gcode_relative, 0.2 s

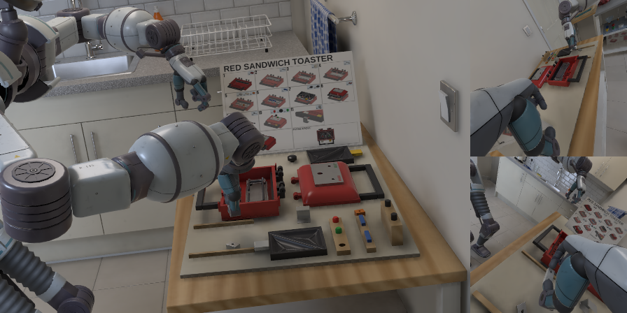R 632 -203 80, -1 4 -100, -16 99 4, 16, tips 25 32 134, 26 82 135, 9 55 79. L 516 314 180, 0 0 -100, -75 66 0, 28, tips 24 -25 134, 24 -92 136, 9 -54 92. Base. Camera 740 -1639 754, -6 93 -35, 99 2 -11

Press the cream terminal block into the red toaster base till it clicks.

T1 G91 G1 X0.4 Y46.8 Z-0.5 A0.1 B0.1 C-2.6 S1.6
